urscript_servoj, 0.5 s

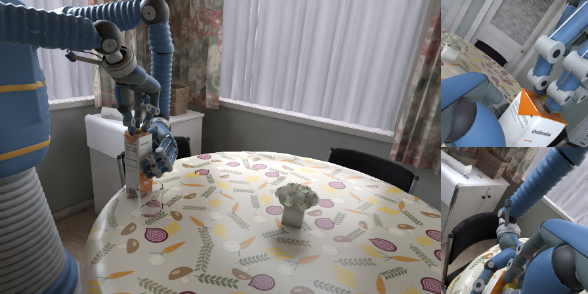R joints 95 -2 84 72 -58 -53 -44, 557 291 996, 0 5 -100, -30 95 4, 12, tips 32 57 197, 43 95 200, 10 94 198, -19 69 90. L joints 108 24 -17 112 -72 84 72, 562 290 873, 11 -92 -38, -99 -10 -4, 60, tips 27 -27 198, 37 -114 199, 8 -114 199, -22 -112 193. Torso joints 278. Camera 1339 -315 1282, -55 76 -34, 79 60 6
servoj([1.6500, -0.0363, 1.4603, 1.2537, -1.0198, -0.9273, -0.7659]) # right
rq_move(236) # right
set_thumb([0.032, 0.057, 0.197]) # right
set_index([0.043, 0.095, 0.200]) # right
set_middle([0.010, 0.094, 0.198]) # right
set_ring([-0.019, 0.069, 0.090]) # right
servoj([1.8814, 0.4213, -0.2918, 1.9468, -1.2561, 1.4625, 1.2533]) # left
rq_move(155) # left
set_thumb([0.027, -0.027, 0.198]) # left
set_index([0.037, -0.114, 0.199]) # left
set_middle([0.008, -0.114, 0.199]) # left
set_ring([-0.022, -0.112, 0.193]) # left
set_torso([0.278])

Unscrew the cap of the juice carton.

servoj([1.6207, -0.0722, 1.4912, 1.1686, -0.9727, -1.0301, -0.9005]) # right
rq_move(254) # right
set_thumb([0.022, 0.086, 0.185]) # right
set_index([0.039, 0.078, 0.194]) # right
set_middle([0.010, 0.079, 0.191]) # right
servoj([1.8783, 0.4147, -0.2966, 1.9270, -1.2745, 1.4559, 1.2783]) # left
rq_move(179) # left
set_thumb([0.026, -0.068, 0.188]) # left
set_index([0.037, -0.096, 0.195]) # left
set_middle([0.008, -0.107, 0.197]) # left
set_ring([-0.022, -0.109, 0.193]) # left
